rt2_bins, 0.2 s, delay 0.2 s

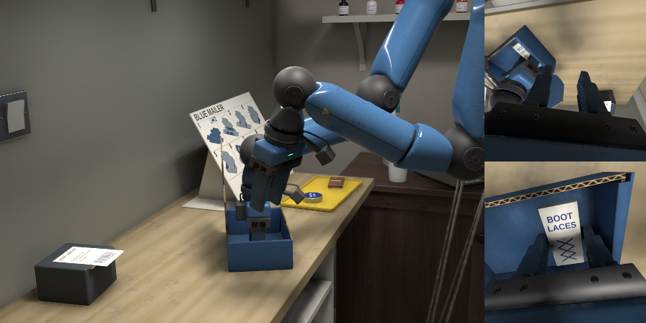R 516 44 20, 3 1 -100, -13 99 0, 55. L 485 195 187, 25 -18 -95, 58 81 0, 40. Base. Camera 426 1293 541, 9 -97 -25, -100 -8 -3

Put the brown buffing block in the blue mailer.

0 128 104 156 128 128 150 107 128 128 128 128 128 128 146 128 128 128
